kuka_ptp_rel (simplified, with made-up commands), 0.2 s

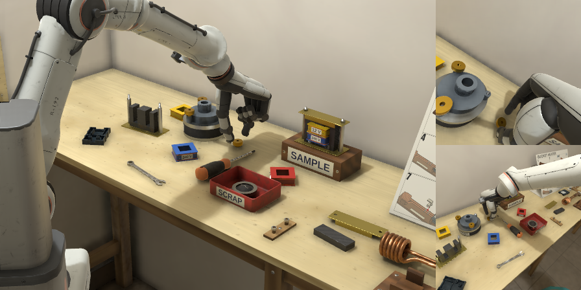R joints 41 24 96 -23 28 17, 579 -457 39, 1 0 -100, 61 -79 1, 16, tips 22 39 176, 22 92 177, 9 62 104, -14 57 92, -30 56 83. Torso joints 371. Base. Camera -1066 -263 799, 90 -8 -43, -8 -100 1

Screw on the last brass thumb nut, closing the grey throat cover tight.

PTP_REL {A1 0.02, A2 0.74, A3 0.67, A4 -0.51, A5 -1.58, A6 1.40}
GRIP(19.6)
SET_thumb({thumb_x -0.5, thumb_y -2.7, thumb_z 0.5})
SET_index({index_x -0.4, index_y 3.1, index_z 0.9})
SET_middle({middle_x 0.1, middle_y 0.3, middle_z 1.6})
SET_ring({ring_x 0.0, ring_y 0.1, ring_z 1.9})
SET_little({little_x 0.4, little_y -0.5, little_z 1.0})
